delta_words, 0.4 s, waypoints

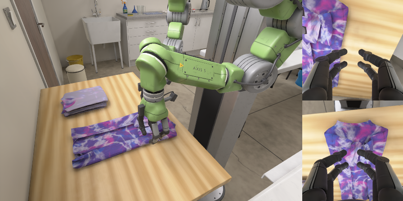R 3 436 571, 0 100 0, 39 0 -92, 24, tips 18 -21 146, 18 19 146, -18 19 146, -18 -19 146. L 9 409 396, 0 100 0, 55 0 -84, 27, tips 18 22 146, 18 -21 146, -18 -21 146, -18 22 147. Base. Camera 518, 1 57 82, 100 -1 0

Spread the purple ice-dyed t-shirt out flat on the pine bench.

R left 4 near 5 tipaway 0 open 4t500499501i500503501m500503501r500497501 L right 12 down 1 away 5 tipaway 0 open 1t500500500i500499500m500499500r500501500 B500500500
